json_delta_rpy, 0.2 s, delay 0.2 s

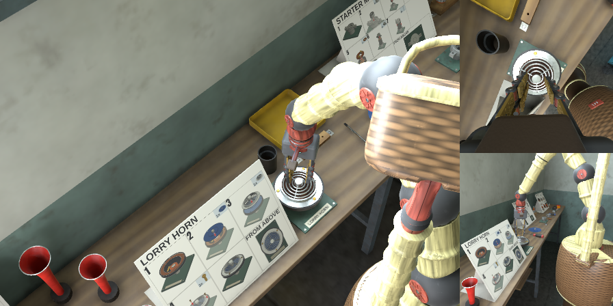R 513 105 137, 0 0 -100, -61 -80 0, 39. Base. Camera -312 505 1552, 56 -14 -82, -34 -94 -7

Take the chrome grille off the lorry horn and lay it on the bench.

{"arm": {"position": {"x": 0.1, "y": 0.6, "z": -6.7}}}
